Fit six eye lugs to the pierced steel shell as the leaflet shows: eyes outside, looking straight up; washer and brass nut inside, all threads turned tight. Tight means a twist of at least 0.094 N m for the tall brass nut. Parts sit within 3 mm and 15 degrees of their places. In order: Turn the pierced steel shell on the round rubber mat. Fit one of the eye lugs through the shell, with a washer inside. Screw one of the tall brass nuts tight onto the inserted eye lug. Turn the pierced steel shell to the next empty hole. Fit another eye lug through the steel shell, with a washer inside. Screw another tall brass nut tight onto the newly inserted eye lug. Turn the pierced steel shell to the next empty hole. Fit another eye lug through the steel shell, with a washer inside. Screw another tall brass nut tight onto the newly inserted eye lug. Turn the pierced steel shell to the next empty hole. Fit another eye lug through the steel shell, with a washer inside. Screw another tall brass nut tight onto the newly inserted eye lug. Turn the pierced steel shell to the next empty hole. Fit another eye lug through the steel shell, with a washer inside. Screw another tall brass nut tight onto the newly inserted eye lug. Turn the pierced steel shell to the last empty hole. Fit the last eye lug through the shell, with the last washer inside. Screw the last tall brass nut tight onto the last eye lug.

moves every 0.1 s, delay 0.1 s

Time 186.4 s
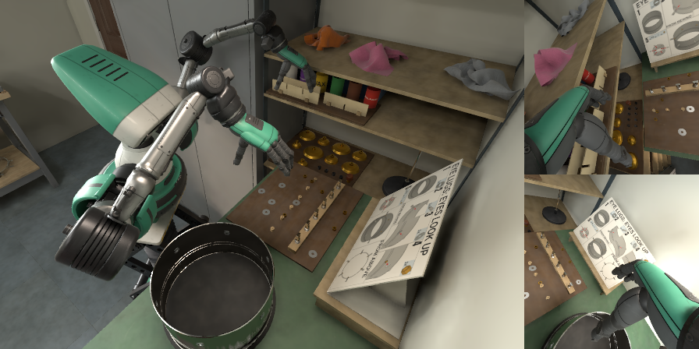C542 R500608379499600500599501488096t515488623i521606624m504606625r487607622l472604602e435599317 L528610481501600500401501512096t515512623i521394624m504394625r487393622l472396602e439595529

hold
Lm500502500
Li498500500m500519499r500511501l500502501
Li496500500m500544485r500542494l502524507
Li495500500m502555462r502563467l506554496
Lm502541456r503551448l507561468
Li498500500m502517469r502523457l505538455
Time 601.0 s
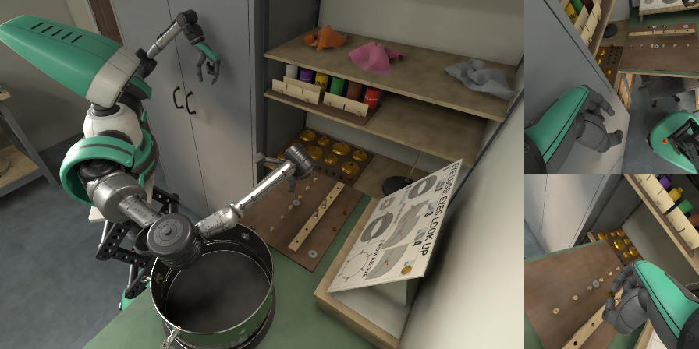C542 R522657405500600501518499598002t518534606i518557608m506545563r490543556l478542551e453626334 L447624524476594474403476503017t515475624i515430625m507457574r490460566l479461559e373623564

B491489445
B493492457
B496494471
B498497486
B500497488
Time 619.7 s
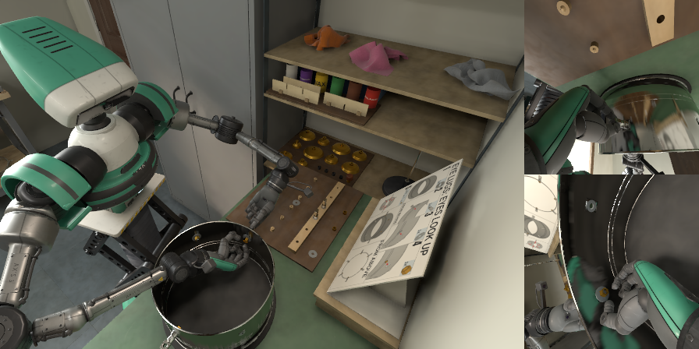C542 R485681377548500588551581472011t518528607i517566608m506543574r490540566l479539560e382640295 L494679387452500412528405485000t515461625i516445625m507456565r490458558l479459552e468659489

R496496492
R496497493
R497498495
R498498497
R499499499
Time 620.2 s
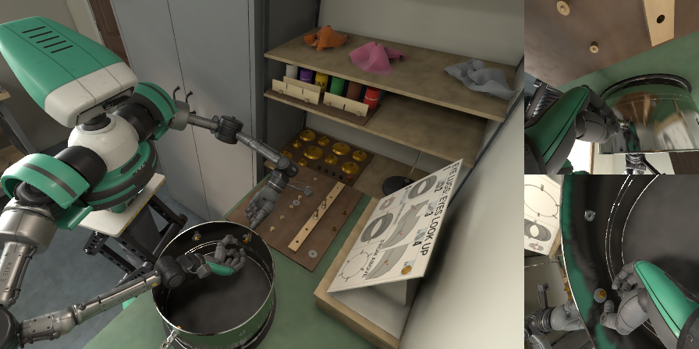C542 R484680373548500588551581471011t518528607i517566608m506543574r490540566l479539560e379638294 L494679387452500412528405485000t515461625i516445625m507456565r490458558l479459552e468659489

hold
hold
hold
L501500500
L501500499500501500500t499493498l500500501
L502499498
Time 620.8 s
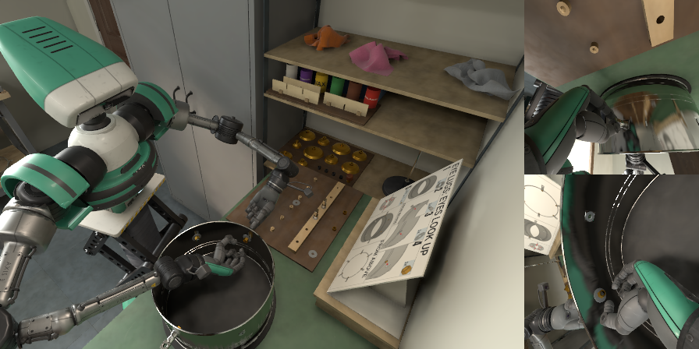C542 R483680372548500588551581472011t518528607i517566608m506543574r490540566l479539560e378637294 L495679387452500412528405485000t515461625i516445625m507456565r490458558l479459552e468659488

L502499498500501500500
L502500498500501500500
L502500498
hold
hold
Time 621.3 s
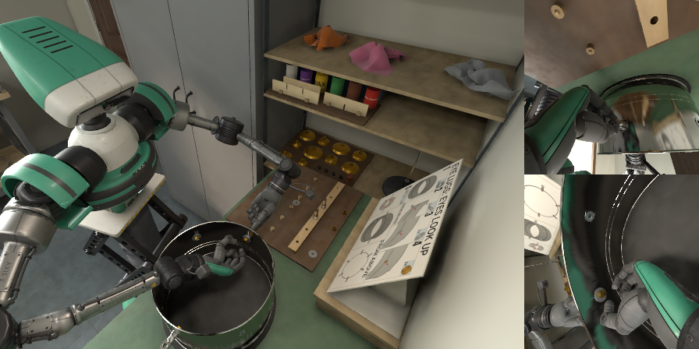C542 R483680372548500588551581472011t518528607i517566608m506543574r490540566l479539560e378637294 L496679386450500413528405484000t514461625i516445625m507456565r490458558l478459553e469659486

hold
R500499501503500504500
R501499500506501510500
R502499500510501517500
R503499501512501522500
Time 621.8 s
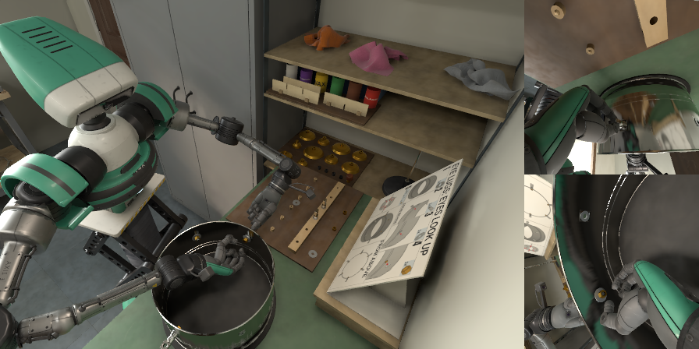C542 R484679372549500587543587476011t518528607i517566608m506543574r490540566l479539560e379636294 L496679386450500413528405484000t514461625i516445625m507456565r490458558l478459553e469658486

R503499502514500524500
R502499502515500525500
R502498502515500525500
R502498502515501524500 Lt502493498i501507498
R503499502513501522500e515500503
